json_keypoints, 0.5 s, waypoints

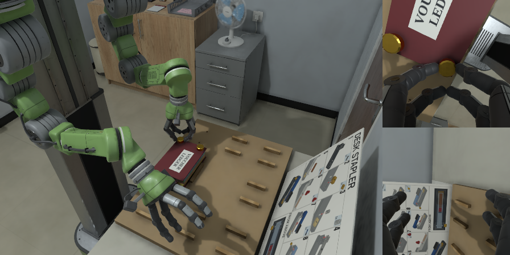R 549 -241 1019, 81 -14 -57, -58 -10 -81, 114, tips 18 -65 147, 18 65 147, -18 65 147, -18 -65 146. L 328 98 944, 0 0 -100, -92 -40 0, 21, tips 18 19 146, 18 -18 146, -18 -7 142, -18 8 142. Base. Camera 744 -540 1619, -39 66 -64, 87 49 -3
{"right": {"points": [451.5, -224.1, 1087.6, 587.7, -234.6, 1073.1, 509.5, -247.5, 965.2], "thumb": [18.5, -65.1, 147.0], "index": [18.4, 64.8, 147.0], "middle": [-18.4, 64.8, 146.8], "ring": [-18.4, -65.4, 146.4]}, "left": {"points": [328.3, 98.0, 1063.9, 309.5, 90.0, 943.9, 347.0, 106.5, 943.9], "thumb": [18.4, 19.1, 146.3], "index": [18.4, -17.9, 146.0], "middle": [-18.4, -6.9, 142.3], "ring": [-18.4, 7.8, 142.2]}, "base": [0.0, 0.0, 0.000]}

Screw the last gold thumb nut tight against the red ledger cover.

{"right": {"points": [451.6, -224.2, 1087.5, 587.8, -234.8, 1073.0, 509.5, -247.6, 965.1], "thumb": [18.5, -65.9, 147.0], "index": [18.4, 64.2, 146.9], "middle": [-18.4, 65.1, 146.7], "ring": [-18.4, -65.8, 146.3]}, "left": {"points": [346.5, 96.1, 1063.8, 336.7, 103.8, 943.8, 356.8, 87.6, 943.9], "thumb": [18.4, 10.4, 143.3], "index": [18.4, -4.9, 142.0], "middle": [-18.4, -5.5, 141.8], "ring": [-18.4, 6.4, 141.7]}, "base": [0.1, 0.0, 0.000]}
